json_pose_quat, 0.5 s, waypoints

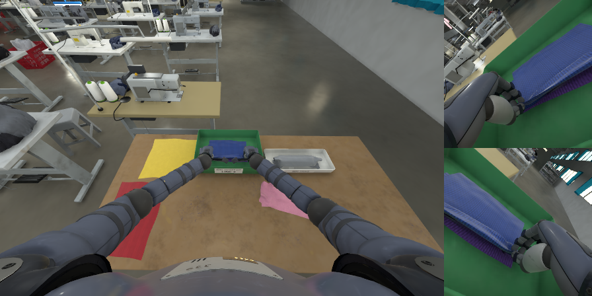R 635 -147 37, 20 0 -98, 98 0 20, 0, tips 15 45 122, 21 58 125, 4 57 124, -12 54 122, -27 56 110. L 636 69 37, 20 0 -98, -98 0 -20, 0, tips 16 -44 122, 20 -57 125, 4 -54 124, -12 -52 122, -28 -54 110. Base. Head 0 52. Camera 125 0 785, 61 0 -79, 0 -100 0
{"right": {"position": [0.635, -0.147, 0.037], "rotation": [0.071, 0.702, 0.704, 0.074], "gripper": 0.000, "thumb": [0.015, 0.045, 0.122], "index": [0.021, 0.058, 0.125], "middle": [0.004, 0.057, 0.124], "ring": [-0.012, 0.054, 0.122], "little": [-0.027, 0.056, 0.110]}, "left": {"position": [0.636, 0.069, 0.037], "rotation": [0.073, -0.704, 0.703, -0.071], "gripper": 0.000, "thumb": [0.016, -0.044, 0.122], "index": [0.020, -0.057, 0.125], "middle": [0.004, -0.054, 0.124], "ring": [-0.012, -0.052, 0.122], "little": [-0.028, -0.054, 0.110]}, "base": [0.000, 0.000, 0.000], "head": [-0.002, 0.909]}

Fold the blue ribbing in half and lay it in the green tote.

{"right": {"position": [0.625, -0.148, 0.038], "rotation": [0.045, 0.705, 0.706, 0.048], "thumb": [0.017, 0.057, 0.117], "index": [0.020, 0.048, 0.122], "middle": [0.004, 0.056, 0.123], "ring": [-0.012, 0.056, 0.122]}, "left": {"position": [0.623, 0.069, 0.038], "rotation": [0.048, -0.707, 0.705, -0.045], "thumb": [0.017, -0.057, 0.116], "index": [0.020, -0.046, 0.121], "middle": [0.004, -0.052, 0.123]}, "base": [0.000, 0.000, -0.001]}
